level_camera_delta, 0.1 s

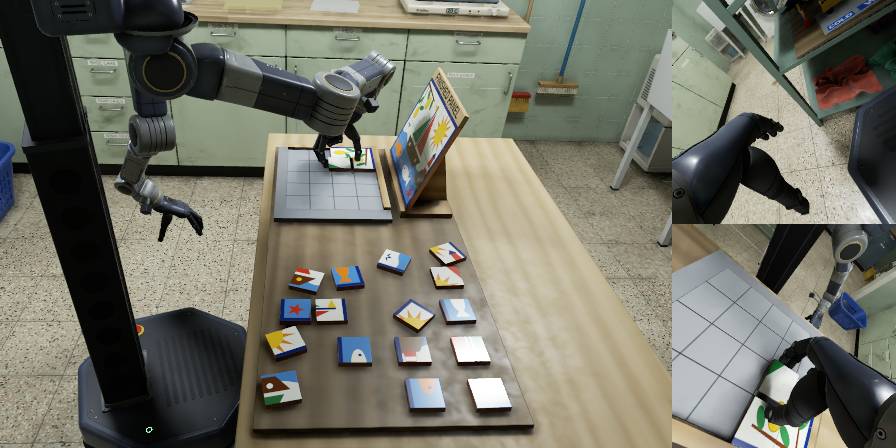R 46 671 1203, 19 98 1, -98 19 -5, 65, tips 15 7 124, 24 87 126, 7 87 126, -10 40 62, -22 40 56. L -427 1035 1338, 0 100 0, -93 0 -37, 96, tips 15 12 123, 21 -106 124, 4 -106 125, -13 -107 122, -28 -104 102. Base. Camera 1541, 3 59 81, 100 -5 0

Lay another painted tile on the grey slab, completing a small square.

R509501502500500500500t500501500i500500500m500500500r500500502l500500501 L500500500 B500500500
